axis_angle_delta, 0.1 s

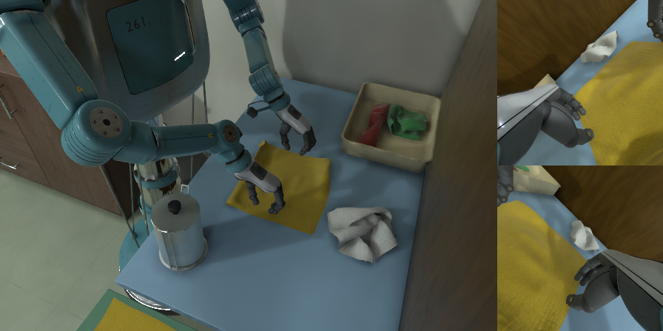R 425 16 838, 2 0 -100, 97 26 2, 30, tips 15 24 124, 21 69 125, 4 69 125. L 366 239 839, 2 0 -100, -97 -26 -2, 29, tips 15 -25 124, 21 -69 125, 4 -69 125. Base. Camera 791 -495 1582, -45 55 -70, 77 63 0

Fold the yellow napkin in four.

right position: 0.0 0.0 -1.0; rotation: -0.40 -0.61 -0.68 0.1; thumb: 0.0 0.0 0.0; index: 0.0 0.0 0.0; middle: 0.0 0.0 0.0
left position: 0.0 0.0 -1.0; rotation: 0.12 -0.96 -0.24 0.1; gripper: 3.0; thumb: 0.0 0.0 0.0; index: 0.0 0.0 0.0; middle: 0.0 0.1 0.0
base: 0.0 0.0 0.0
